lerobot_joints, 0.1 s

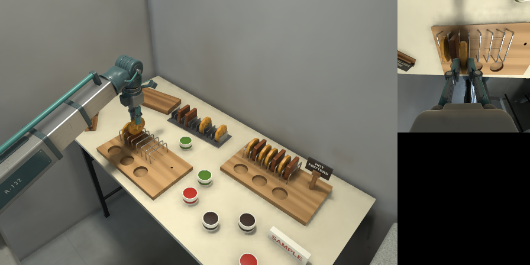R joints -11 102 107 107 4 -101 10, 697 141 930, 0 6 -100, 2 -100 -6, 16. Torso joints 531. Base. Camera 224 -673 1636, 54 54 -65, 70 -71 0
{"j1.pos": -11.1, "j2.pos": 101.7, "j3.pos": 106.6, "j4.pos": 106.6, "j5.pos": 3.6, "j6.pos": -101.0, "j7.pos": 10.4, "grip.pos": 17, "t1.pos": 530.8, "forward.pos": 0.0, "left.pos": 0.0, "turn_left.pos": 0.0}

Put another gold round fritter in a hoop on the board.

{"j1.pos": -10.9, "j2.pos": 99.8, "j3.pos": 104.1, "j4.pos": 104.1, "j5.pos": 3.5, "j6.pos": -99.1, "j7.pos": 10.2, "grip.pos": 16, "t1.pos": 530.8, "forward.pos": -0.2, "left.pos": 0.0, "turn_left.pos": 0.0}
